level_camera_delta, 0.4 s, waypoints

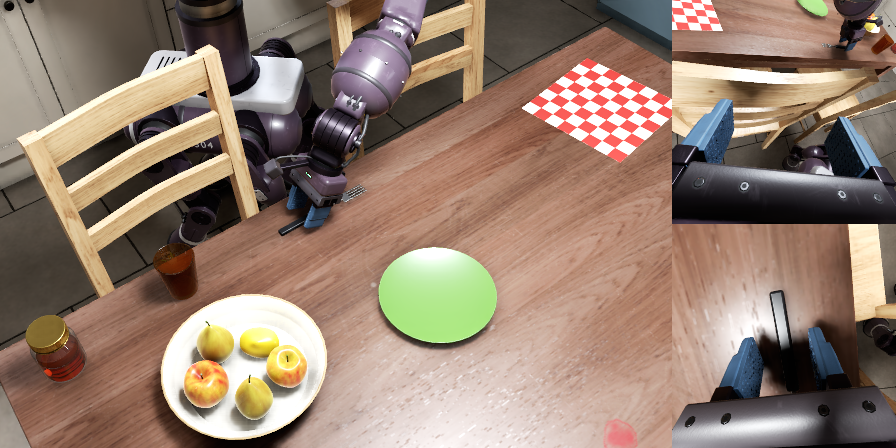R -105 1043 950, -37 90 -24, -58 -2 82, 48. L 111 840 1580, 11 44 -89, -96 -20 -22, 94. Camera 1068, -4 75 66, 100 5 0

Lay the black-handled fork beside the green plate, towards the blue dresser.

R500503500501501500500 L500500500500500500500
